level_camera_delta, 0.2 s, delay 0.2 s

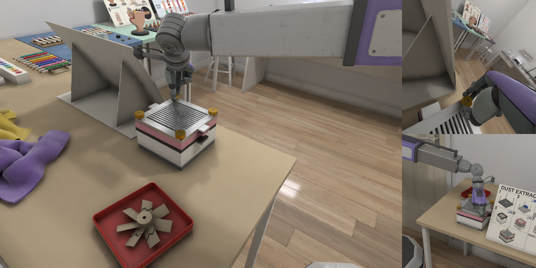R -65 340 674, -1 100 0, 3 1 100, 16, tips 15 32 122, 25 62 123, 6 64 123, -8 28 68, -16 30 59. Base. Camera 1216, 3 58 81, 100 -5 0

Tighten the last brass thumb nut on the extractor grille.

R500499500501514499485t503520492i498490497m499487495r500499497l500501499 B500500500
